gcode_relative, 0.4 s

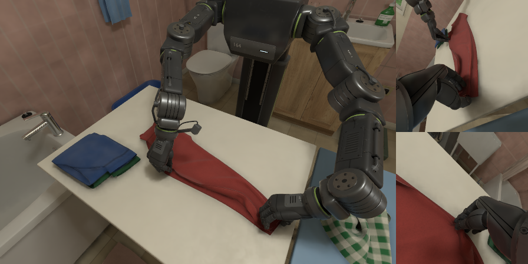R 683 6 23, -17 0 -98, 98 5 -17, 0, tips 12 34 106, 20 43 106, 2 41 107, -11 39 103, -23 40 92. L 647 332 15, 17 3 -99, -21 98 -1, 24, tips 12 -21 105, 18 -57 105, 3 -58 105, -11 -58 102, -24 -60 92. Base. Camera 923 292 540, -57 -41 -71, -57 82 -2

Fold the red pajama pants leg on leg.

T2 G91 G1 X0.0 Y0.0 Z0.0 A0.0 B0.0 C0.0 S12.6
T2 M100 (thumb) -0.7 -6.7 0.6
T2 M100 (index) 0.0 6.6 -0.6
T2 M100 (middle) 0.0 8.2 -0.7
T2 M100 (ring) 0.0 8.1 0.1
T2 M100 (little) 0.8 7.2 0.0
